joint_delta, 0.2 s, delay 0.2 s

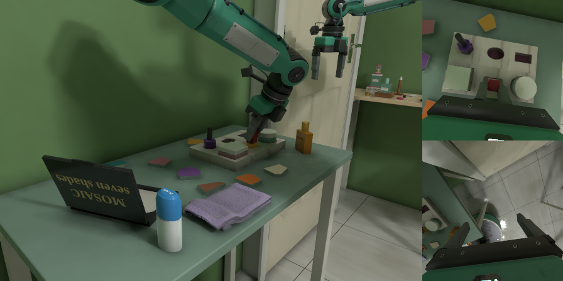R joints 85 48 -100 101 -97 77 -125, 581 -253 196, 0 0 -100, 0 -100 0, 110. L joints 75 27 -118 111 36 -75 119, 510 114 60, 43 12 -89, 27 -96 0, 20. Torso joints 703. Camera -117 626 304, 81 -50 -31, -52 -85 1

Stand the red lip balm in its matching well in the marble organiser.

R500500500500500500500500 L501499498499500502501514
